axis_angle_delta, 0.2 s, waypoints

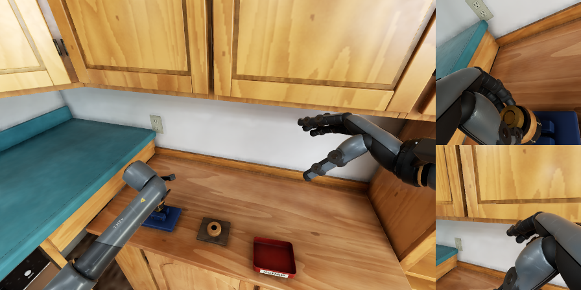R 479 -46 514, 19 75 -64, 92 9 38, 96, tips 17 -13 122, 29 106 123, 6 107 125, -18 107 121. L 540 420 153, 0 -1 -100, -78 -63 0, 31, tips 17 -23 123, 26 -70 125, 6 -72 125, -13 -41 58. Base. Camera 135 27 722, 79 26 -55, 31 -95 0

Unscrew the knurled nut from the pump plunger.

right position: 0.0 0.1 0.0
left position: 0.0 0.4 0.2; rotation: 0.01 0.00 1.00 27.0; gripper: 1.7; thumb: 0.0 -0.8 -0.2; index: -0.1 0.5 -0.1; middle: 0.0 0.5 -0.1; ring: 0.0 0.0 -0.1
base: 0.0 0.0 0.0
